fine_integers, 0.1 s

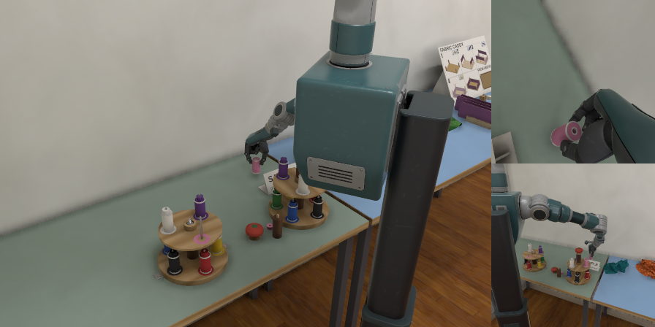R 464 -547 65, 0 0 -100, 99 14 0, 13, tips 15 26 124, 16 65 125, 7 43 69, -10 40 61, -21 39 55. Base. Camera -110 793 885, 36 -79 -50, -91 -41 -1
46371,-54741,6494,-20547,-23736,25,1331,1480,2576,12402,1574,6470,12539,678,4346,6850,-987,4006,6069,-2068,3927,5483,0,0,0

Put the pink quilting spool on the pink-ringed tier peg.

47007,-50563,9163,-19705,-24420,9,29,1619,3928,12054,1725,5307,12215,676,4345,6646,-993,4063,5848,-2073,3927,5311,-3,15,1
